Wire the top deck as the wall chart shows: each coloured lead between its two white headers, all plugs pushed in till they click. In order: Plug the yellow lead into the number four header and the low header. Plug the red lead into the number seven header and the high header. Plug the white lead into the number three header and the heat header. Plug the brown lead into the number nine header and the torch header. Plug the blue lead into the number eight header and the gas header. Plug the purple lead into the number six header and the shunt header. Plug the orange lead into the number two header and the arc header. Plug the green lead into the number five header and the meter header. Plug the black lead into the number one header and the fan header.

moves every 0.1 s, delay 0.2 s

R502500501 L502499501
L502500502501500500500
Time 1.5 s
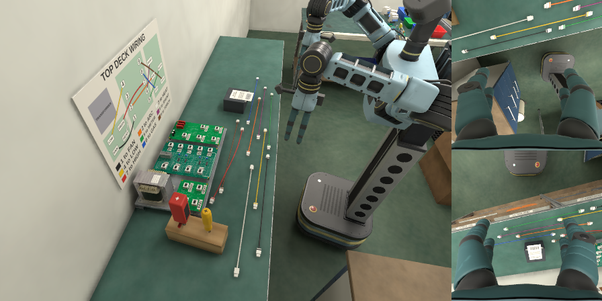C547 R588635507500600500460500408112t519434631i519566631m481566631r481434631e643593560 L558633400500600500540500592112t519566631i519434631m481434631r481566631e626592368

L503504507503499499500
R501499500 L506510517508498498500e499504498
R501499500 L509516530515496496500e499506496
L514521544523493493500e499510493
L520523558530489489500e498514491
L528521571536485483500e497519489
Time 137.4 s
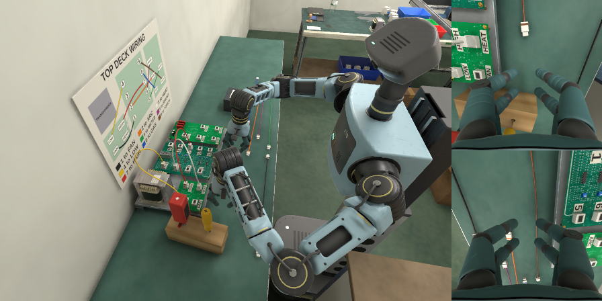C547 R512688429497600498402497521026t518479631i519522631m481521631r481479631e562652486 L500688364497600504599503484026t519521631i519479631m481479631r481521631e538652298

hold
hold
hold
B500497500
B500487500
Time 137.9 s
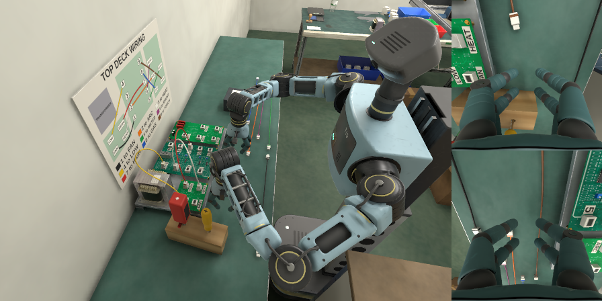C547 R513689429500600500402500518026t518479631i519522631m481521631r481479631e561651486 L500689363500600500598500480026t519521631i519479631m481479631r481521631e537650298

B501474500
B501461500
B501450499
B501443499
B501439499
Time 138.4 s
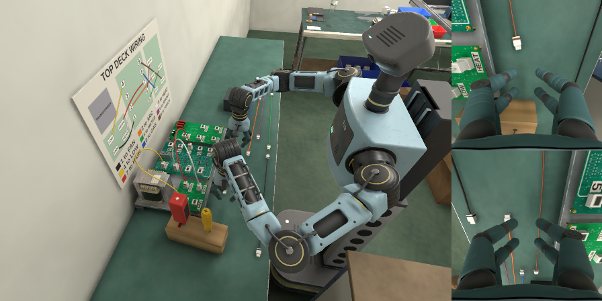C547 R515689445500600500402500519026t518479631i519522631m481521631r481479631e564651502 L503689379500600500598500480026t519521631i519479631m481479631r481521631e540650314

B501439499
B502443500
B502450500
B501459499
B500471499
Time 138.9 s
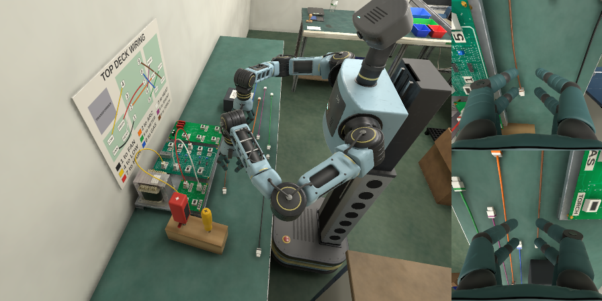C547 R520689476500600499402500519026t518479631i519522631m481521631r481479631e569651532 L507689411500600500598500480026t519521631i519479631m481479631r481521631e544650345

B500485500
hold
hold
hold
hold
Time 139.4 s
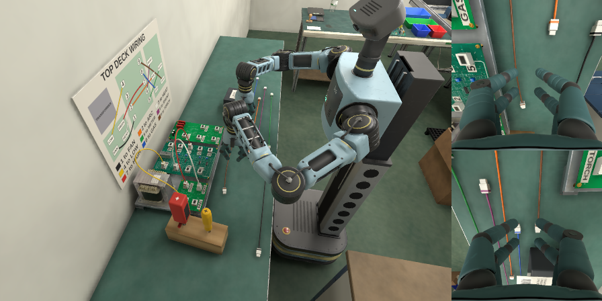C547 R521689483500600500402500519026t518479631i519522631m481521631r481479631e570651540 L509689417500600500598500480026t519521631i519479631m481479631r481521631e546650352

hold
hold
hold
hold
R499500500 L498500492500498500500
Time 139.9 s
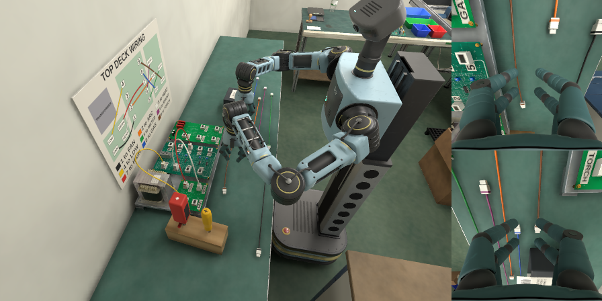C547 R521689484500600500402500519026t518479631i519522631m481521631r481479631e570651540 L509689418500600500598500480026t519521631i519479631m481479631r481521631e545650353

R496502502 L495501484500495500500
R492503503 L489503471500491500500
R489505503500499500500 L485505460500489500500
R488507503 L483508454500488500500
R488510503 L484510454500489500500
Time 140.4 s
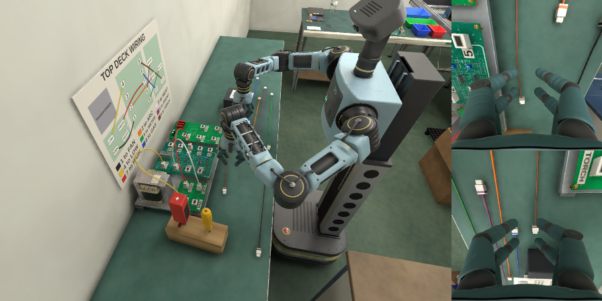C547 R518691484500600499402500518026t518479631i519522631m481521631r481479631e569651539 L505690409500600500599500489026t519521631i519479631m481479631r481521631e549650348

R490511503 L488512463
R493511503 L492511475499497501500
L496508487499499501500
hold
R501500501
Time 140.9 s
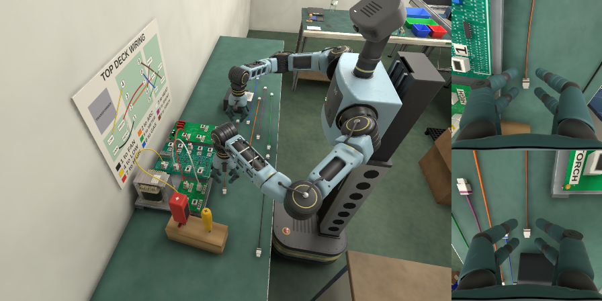C547 R514695485500600500402500518026t518479631i519522631m481521631r481479631e569652538 L499695394500600500600500499026t519521631i519479631m481479631r481521631e554649341

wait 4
L501499501
hold
hold
R501506500501500500500 L502505501
R502513500 L502511501500501500500
R502519500 L502517500
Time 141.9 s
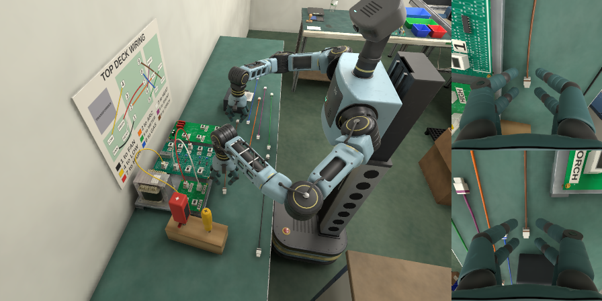C547 R514696486500600500402500518026t518479631i519522631m481521631r481479631e569652538 L499696394500600500600500499026t519521631i519479631m481479631r481521631e554650341

R502520501 L502520500
R502519501 L502519500500501500500
R502516501 L502516500
R502510500 L501509500
hold
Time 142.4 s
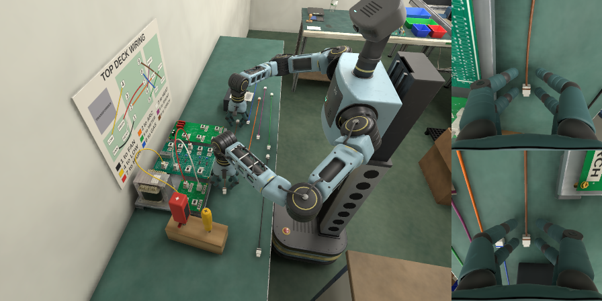C547 R514704486500600500402500518026t518479631i519522631m481521631r481479631e570656537 L500704394500600500600500497026t519521631i519479631m481479631r481521631e555652341

hold
L501500501
Ri500499500
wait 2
Rt500505500i500495500m500496500r500505500 Lt500494500i500504500m500505500r500495500
hold
Ri500495500m500496500r500505500 Li500504500m500505500r500495500
Rt500505500i500495500m500496500r500505500 Lt500494500i500504500m500505500r500495500
